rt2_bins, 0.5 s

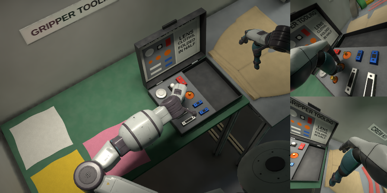R 705 -201 328, 0 0 -100, 100 0 0, 119, tips 21 -14 152, 30 130 154, 6 130 155. L 707 112 66, 17 -7 -98, -87 45 -19, 0, tips 21 -44 153, 24 -73 155, 9 -55 78. Base. Camera -17 433 1490, 48 -10 -87, -27 -96 -4

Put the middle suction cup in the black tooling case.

0 128 128 128 128 128 128 0 128 128 128 128 128 128 128 128 128 128 128 128 128 128 128 248 127 135 130 127 121 130 128 128 128 128 128 128
